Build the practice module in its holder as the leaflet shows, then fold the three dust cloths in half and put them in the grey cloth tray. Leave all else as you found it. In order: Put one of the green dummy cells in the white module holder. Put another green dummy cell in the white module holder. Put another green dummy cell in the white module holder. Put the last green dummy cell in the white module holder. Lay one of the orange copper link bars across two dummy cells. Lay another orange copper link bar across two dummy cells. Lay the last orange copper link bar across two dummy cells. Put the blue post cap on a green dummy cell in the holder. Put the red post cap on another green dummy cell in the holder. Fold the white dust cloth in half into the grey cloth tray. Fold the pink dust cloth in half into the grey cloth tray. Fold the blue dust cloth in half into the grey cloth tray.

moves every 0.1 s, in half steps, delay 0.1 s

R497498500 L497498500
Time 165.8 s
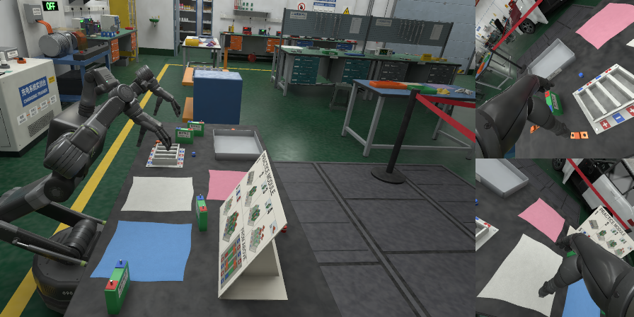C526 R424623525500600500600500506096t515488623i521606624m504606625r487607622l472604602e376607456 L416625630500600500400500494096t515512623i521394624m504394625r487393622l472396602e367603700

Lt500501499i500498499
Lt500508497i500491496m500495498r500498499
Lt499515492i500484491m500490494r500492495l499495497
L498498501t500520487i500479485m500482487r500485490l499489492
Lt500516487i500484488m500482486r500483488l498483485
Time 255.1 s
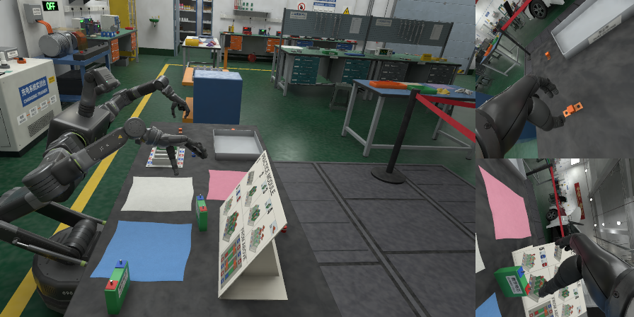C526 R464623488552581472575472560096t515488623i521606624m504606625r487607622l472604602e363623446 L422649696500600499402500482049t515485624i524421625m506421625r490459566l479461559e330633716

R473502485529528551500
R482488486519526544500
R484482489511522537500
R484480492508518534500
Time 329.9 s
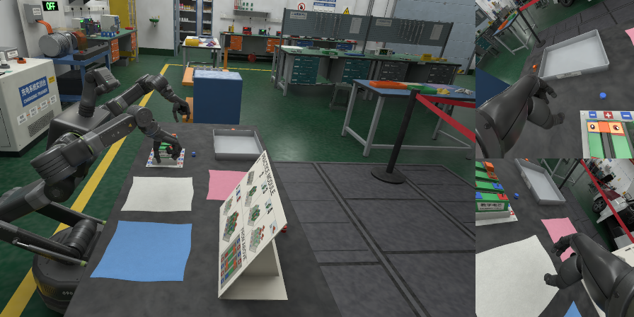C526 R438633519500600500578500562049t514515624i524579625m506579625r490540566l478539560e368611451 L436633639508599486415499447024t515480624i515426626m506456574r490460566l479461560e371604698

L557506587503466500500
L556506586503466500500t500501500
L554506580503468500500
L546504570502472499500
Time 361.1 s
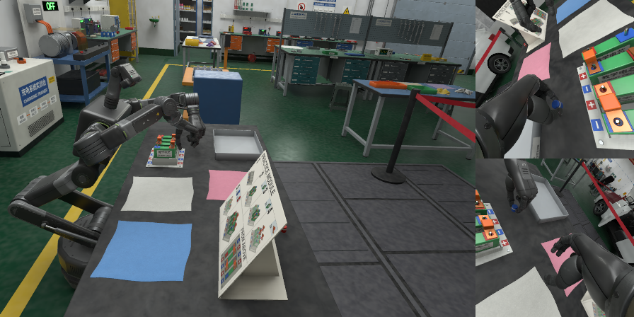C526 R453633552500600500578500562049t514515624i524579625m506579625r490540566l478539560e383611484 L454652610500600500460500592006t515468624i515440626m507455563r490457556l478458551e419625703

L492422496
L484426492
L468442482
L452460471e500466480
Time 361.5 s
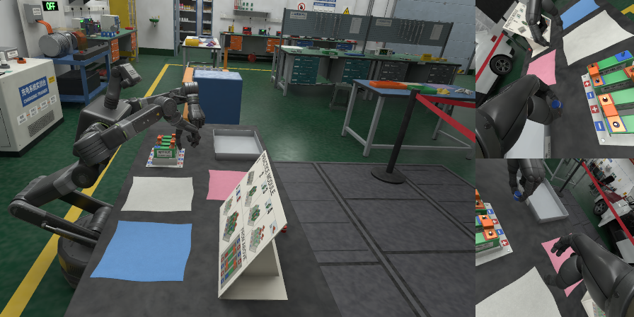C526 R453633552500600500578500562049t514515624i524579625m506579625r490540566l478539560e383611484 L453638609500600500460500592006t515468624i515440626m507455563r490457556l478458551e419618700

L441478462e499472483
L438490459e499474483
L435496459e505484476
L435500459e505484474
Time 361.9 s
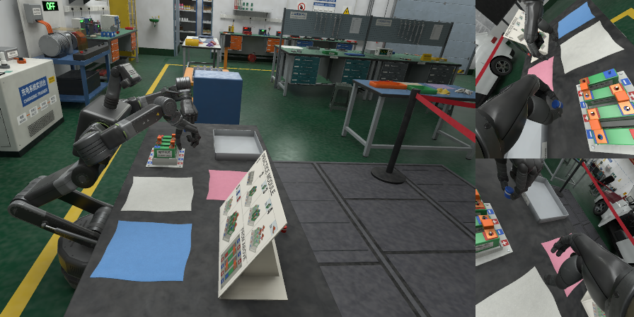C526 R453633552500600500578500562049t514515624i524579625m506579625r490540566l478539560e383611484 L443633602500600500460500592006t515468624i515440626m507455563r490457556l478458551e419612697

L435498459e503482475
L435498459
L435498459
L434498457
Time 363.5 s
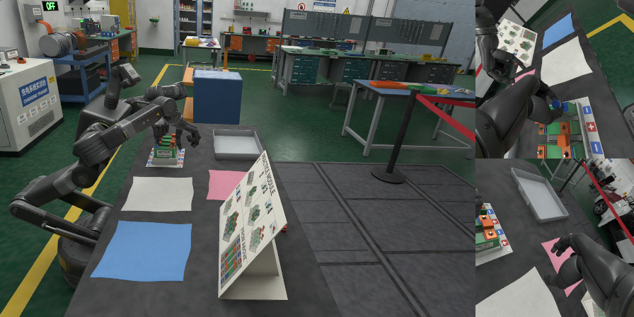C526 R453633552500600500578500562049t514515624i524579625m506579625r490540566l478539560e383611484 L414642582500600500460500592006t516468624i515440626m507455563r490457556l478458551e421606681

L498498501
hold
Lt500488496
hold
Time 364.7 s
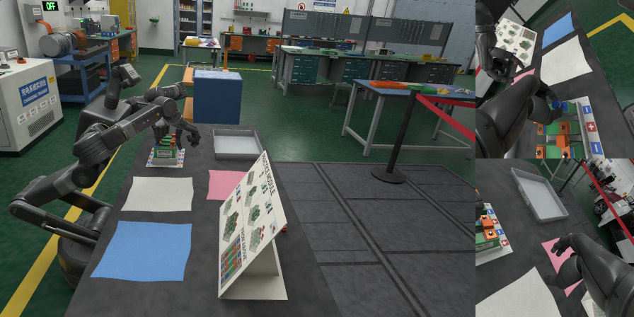C526 R453633552500600500578500562049t514515624i524579625m506579625r490540566l478539560e383611484 L414643582500600500460500592006t515468624i515440626m507455563r490457556l478458551e421607682

L498504501
L498504501
L497504502
L497504502
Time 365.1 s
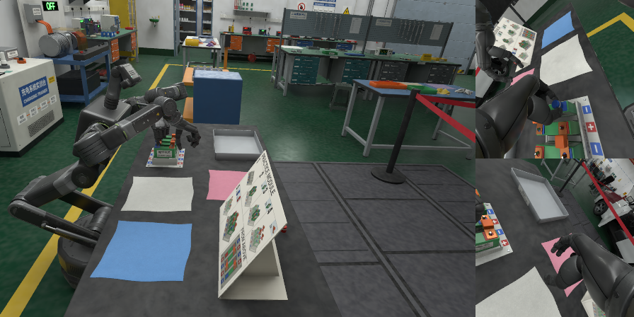C526 R453633552500600500578500562049t514515624i524579625m506579625r490540566l478539560e383611484 L414645582500600500460500592006t515468624i515440626m507455563r490457556l478458551e421607682

L498504501
L498504501
L498504501
L497504502
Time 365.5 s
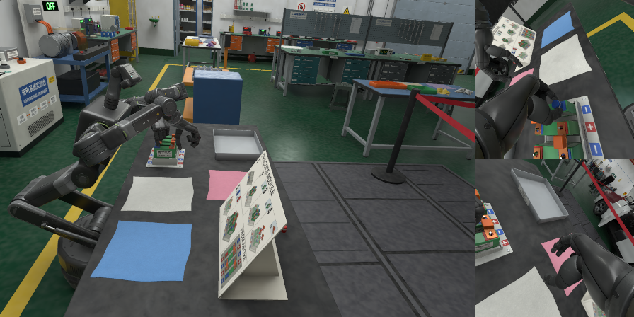C526 R453633552500600500578500562049t514515624i524579625m506579625r490540566l478539560e383611484 L414646582500600500460500592006t515468624i515440626m507455563r490457556l478458551e422608682

L500504503
L500504503
hold
L497502502
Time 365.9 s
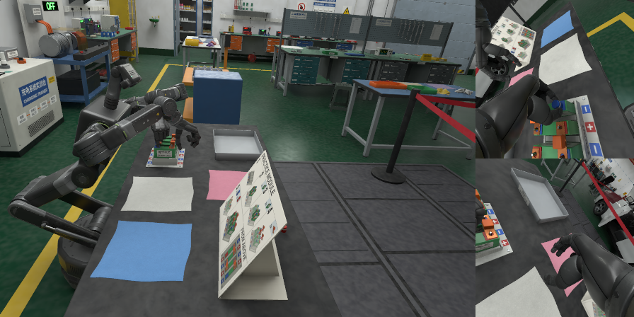C526 R453633552500600500578500562049t514515624i524579625m506579625r490540566l478539560e383611484 L414647582500600499460501592006t515468624i516440625m507455563r490457556l478458551e422609682

L498498501
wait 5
Lt502486496i502514495
L497502502t502484495i503516494
L497504502t502483495i503517494
hold
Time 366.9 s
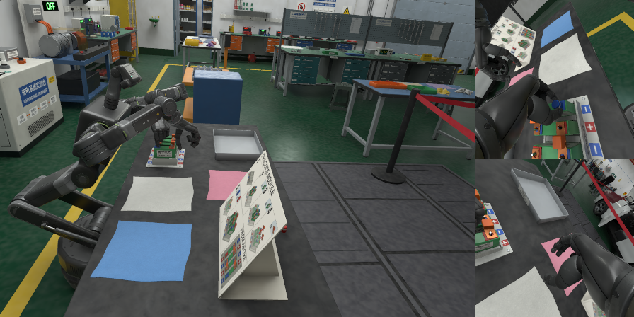C526 R453633552500600500578500562049t514515624i524579625m506579625r490540566l478539560e383611484 L414647582500600499460501592006t515468624i516440625m507455563r490457556l478458551e422609682

L497504502
L498506501
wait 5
L497506502
hold
hold
L498500501
L497502502
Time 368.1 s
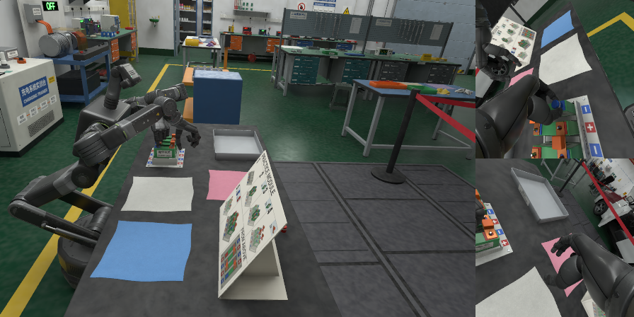C526 R453633552500600500578500562049t514515624i524579625m506579625r490540566l478539560e383611484 L414647582500600499460501592006t515468624i516440625m507455563r490457556l478458551e422609682

hold
L497502502
L497500502
hold
L497498502
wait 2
L498498501
hold
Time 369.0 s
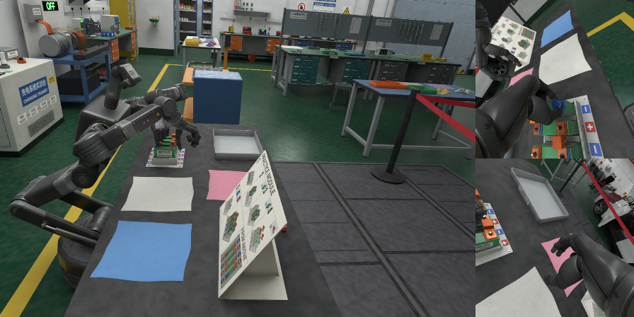C526 R453633552500600500578500562049t514515624i524579625m506579625r490540566l478539560e383611484 L414647582500600500460500592006t515468624i516440625m507455563r490457556l478458551e422609682

hold
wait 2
L497496502
hold
L498494501
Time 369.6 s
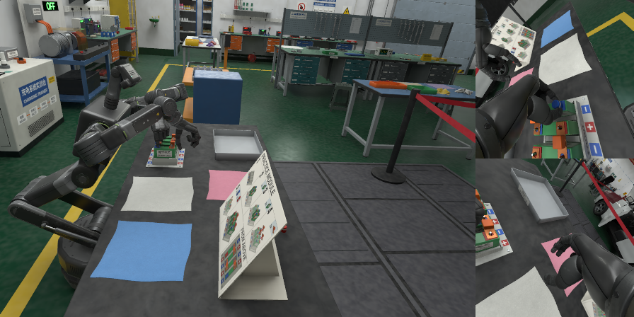C526 R453633552500600500578500562049t514515624i524579625m506579625r490540566l478539560e383611484 L414646582500600500460500592006t515468624i516440625m507455563r490457556l478458551e422609682

hold
L498494501
hold
hold
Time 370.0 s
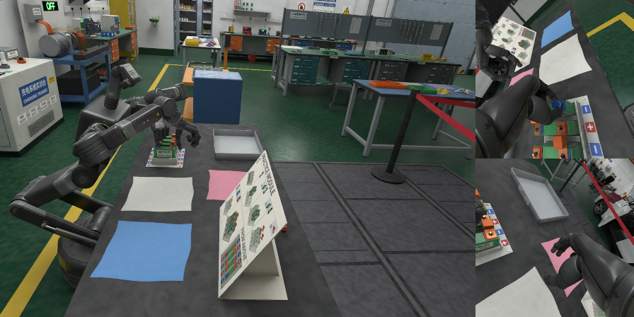C526 R453633552500600500578500562049t514515624i524579625m506579625r490540566l478539560e383611484 L414646582500600500460500592006t515468624i516440625m507455562r490457556l478458551e422608682

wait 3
L500500503t504477491i504522490
L500502503t504475491i504524490
L497504502t504475490i504524489
L497504502
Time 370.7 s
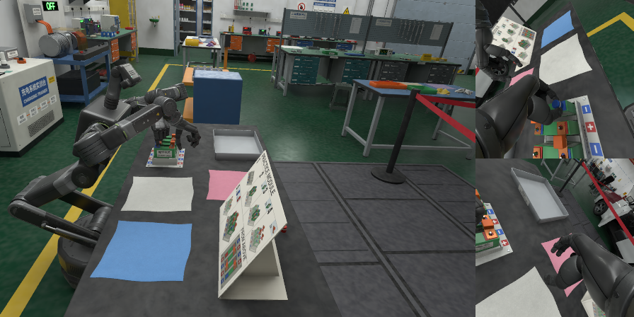C526 R453633552500600500578500562049t514515624i524579625m506579625r490540566l478539560e383611484 L414646582500600500460500592005t515468624i518441625m507455563r490457556l478458551e422609682

hold
hold
L498500501
L498506501
L498510501
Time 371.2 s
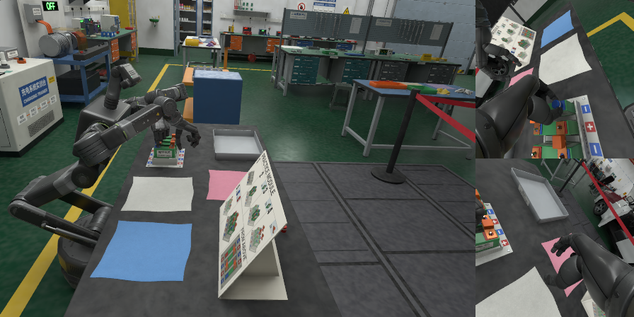C526 R453633552500600500578500562049t514515624i524579625m506579625r490540566l478539560e383611484 L414647582500600499460500592005t516468624i516441625m507455562r490457556l478458551e422609682

L498512501
L497514502
L497516502
hold
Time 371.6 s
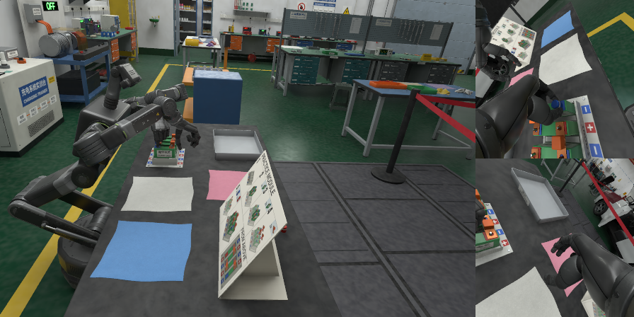C526 R453633552500600500578500562049t514515624i524579625m506579625r490540566l478539560e383611484 L414647582500600499460501592005t516468624i516441625m507455562r490457556l478458551e422609682

L498514504
L498516504
hold
hold
L497514502t501475491i505524490
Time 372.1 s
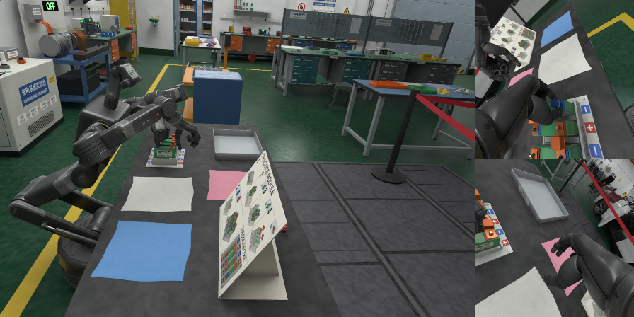C526 R453633552500600500578500562049t514515624i524579625m506579625r490540566l478539560e383611484 L414648582500600499460501592005t517468624i516441625m507455562r490457556l478458551e422610682

L497516502
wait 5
L498504501
L498508504t501481494i503519493
L498506504t500493498i501507498
L498504504t500500499i500499500
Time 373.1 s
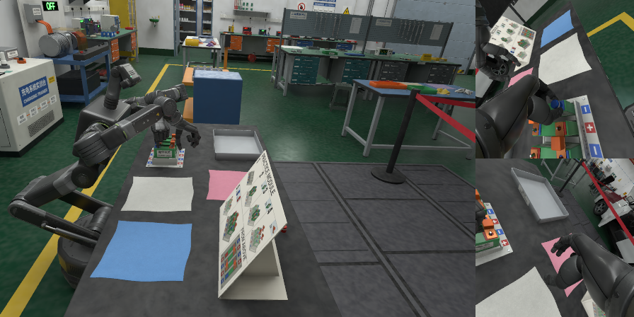C526 R453633552500600500578500562049t514515624i524579625m506579625r490540566l478539560e383611484 L414648582500600499460501592005t516468624i516441625m507455562r490457556l478458551e422610681

L498502504t500501500i500499500
Lt500502500i500499500
L497500502t500502500i500498500
Lt500505500i500494500m500500501r500501501l500500501
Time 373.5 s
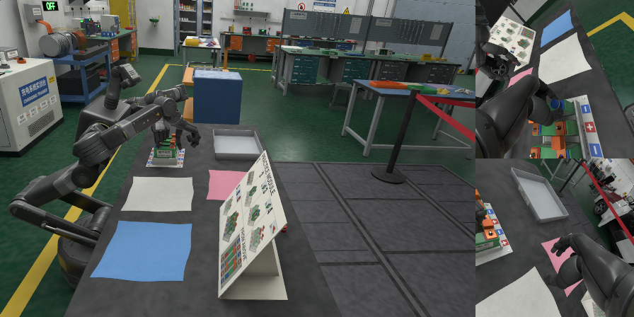C526 R453633552500600500578500562049t514515624i524579625m506579625r490540566l478539560e383611484 L414648582500600499460500592009t516471624i516439625m507455562r490457556l478458551e422610682

Lt499508500i499490499m500501505r500502504l501502503
Li499491500m500501504r500501503l501503504
Lt499502500i499496500m500502508r500501506l500501504
Li500500501m500501507l500500503
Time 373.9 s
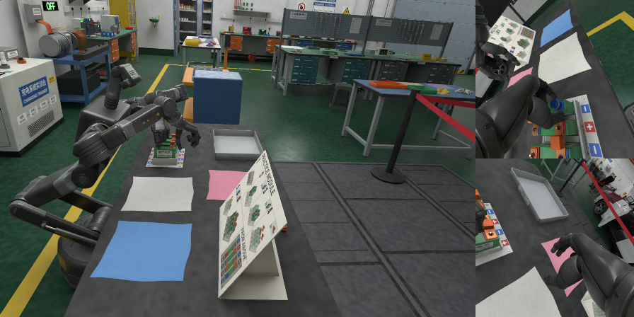C526 R453633552500600500578500562049t514515624i524579625m506579625r490540566l478539560e383611484 L414648582500600500460500592021t515478624i515429625m507456567r490459559l479460554e422610682

Lr500500504l500500503
Lr500500502
Lm499499502r500500502l500500502
Ll501500501
Ll501500501
R497498502 L498492501r500501501
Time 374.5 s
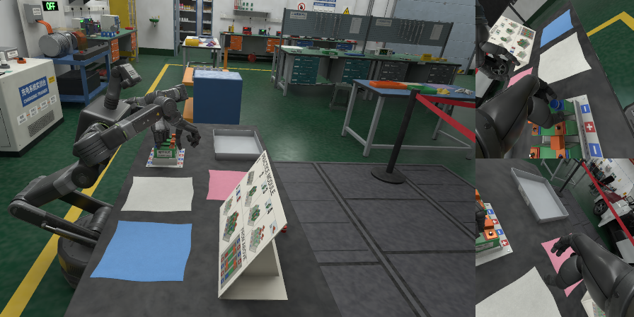C526 R453633552500600500578500562049t514515624i524579625m506579625r490540566l478539560e383611484 L414648582500600500460500592019t515477624i515429626m506457574r490459565l478460559e422610682

R495496504500502500500 L497480502l500501501
R492494503500504500500 L498464504t500501501i500499500
R491492505500506500500 L498448507
R488492504500506500500 L502434519t500503500i500497499
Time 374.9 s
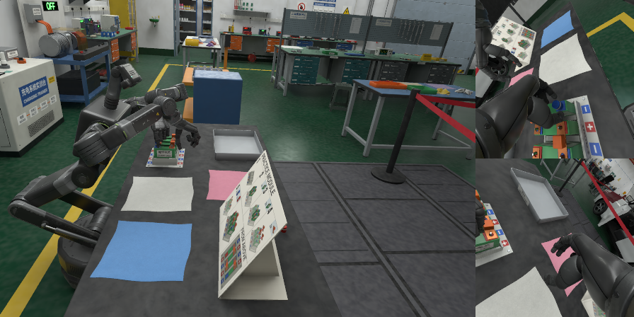C526 R453633553500600500579500561049t514515624i524579625m506579625r490540566l478539560e383611484 L414645582500600500460500592020t515477624i515429626m506456574r490460566l478461560e422608682

R485490507500508500500 L504424535
R483488508500510500500 L507430552500496500500t500503500
R483486508500510500500e503504500 L509450564500490500500i500499500e477482553
R483488508500510500500t501500500i500499500e504508499 L510472575500482500500
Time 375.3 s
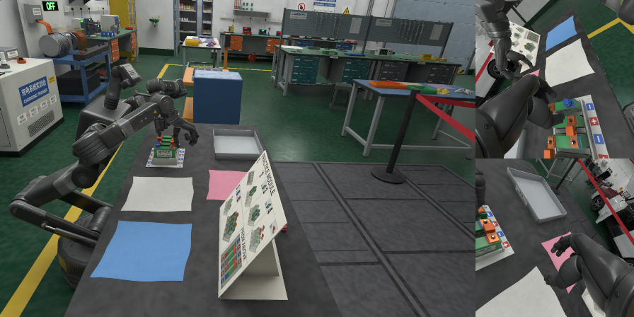C526 R451631553500600500582500557049t514515624i524579625m506579625r490540566l478539560e382610484 L415632588500600499460501591024t515480624i515426625m506456574r490460566l478461560e419604686

R484490505500510500500e504508499 L511484587500478500500
R484488505500510500500t500501500m500499500e503502500 L513488599500476500500
R482488506498510501500 L512490601500476500500
R483488508498510501500t500503500i500499500 L514492603503474500500i499499501
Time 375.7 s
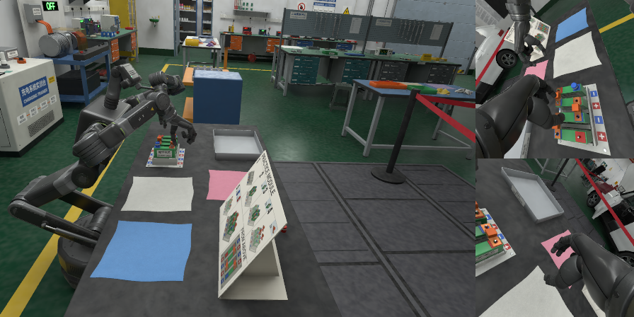C526 R448630554500600500586499551048t515515624i524578625m506579625r490540566l478539560e383611484 L417628603500600499448501585025t515481625i515426625m506456574r490460566l478461560e413603700

R485488507500510500500t500501500 L514490603503474500500
R485488507500510500500 L512490601501474502500i500499500
R482488506500510500500 L512490601500474500500
R482488506500510500500m500499500 L512490601500474500500t500501500
